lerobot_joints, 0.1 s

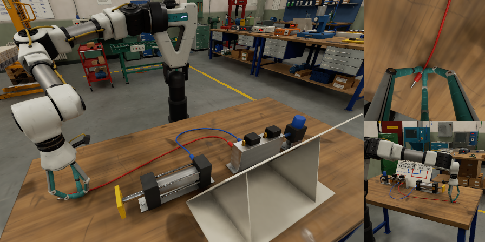R joints 66 72 -85 95 80 -73 22, 511 -516 11, 0 0 -100, 100 3 0, 0, tips 0 -12 198, 2 2 199, -3 3 196. Torso joints 464. Base. Camera 962 -310 496, -80 27 -53, 35 94 -4
{"j1.pos": 66.3, "j2.pos": 71.8, "j3.pos": -85.3, "j4.pos": 94.8, "j5.pos": 80.3, "j6.pos": -72.8, "j7.pos": 22.3, "grip.pos": 0, "thumb_x.pos": 0.0, "thumb_y.pos": -12.3, "thumb_z.pos": 198.3, "index_x.pos": 2.4, "index_y.pos": 1.7, "index_z.pos": 198.6, "middle_x.pos": -3.2, "middle_y.pos": 3.4, "middle_z.pos": 196.2, "t1.pos": 464.4, "forward.pos": 0.0, "left.pos": 0.0, "turn_left.pos": 0.0}

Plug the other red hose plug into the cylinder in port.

{"j1.pos": 66.5, "j2.pos": 72.0, "j3.pos": -85.3, "j4.pos": 95.2, "j5.pos": 80.3, "j6.pos": -73.0, "j7.pos": 22.4, "grip.pos": 29, "thumb_x.pos": 0.0, "thumb_y.pos": 19.9, "thumb_z.pos": 184.3, "index_x.pos": -34.7, "index_y.pos": -20.3, "index_z.pos": 174.6, "middle_x.pos": 28.8, "middle_y.pos": -16.6, "middle_z.pos": 177.1, "t1.pos": 464.4, "forward.pos": 0.1, "left.pos": 0.1, "turn_left.pos": 0.0}
